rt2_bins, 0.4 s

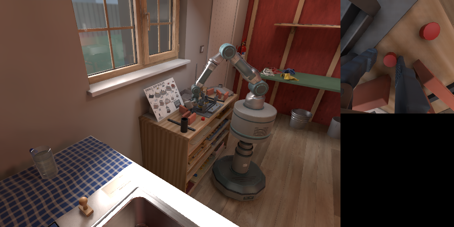R 80 513 19, 0 0 -100, -98 20 0, 48. Base. Camera -1338 847 822, 87 -7 -48, -8 -100 1

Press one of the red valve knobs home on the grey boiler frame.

0 128 128 128 129 128 128 231 128 128 128
